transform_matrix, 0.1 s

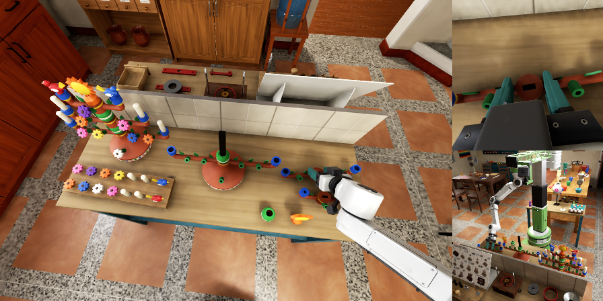R 863 -25 43, 59 25 -76, 39 -92 0, 50. Base. Head 20 63. Camera 502 217 720, 43 16 -89, 35 -94 0
matrix: 0.707 0.387 0.593 0.863 0.293 -0.922 0.252 -0.025 0.644 -0.005 -0.765 0.043; gripper: 0.050
base: 0.000 0.000 0.000
head: 0.352 1.100

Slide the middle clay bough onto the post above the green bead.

matrix: 0.707 0.386 0.593 0.862 0.293 -0.923 0.252 -0.025 0.644 -0.004 -0.765 0.043; gripper: 0.033
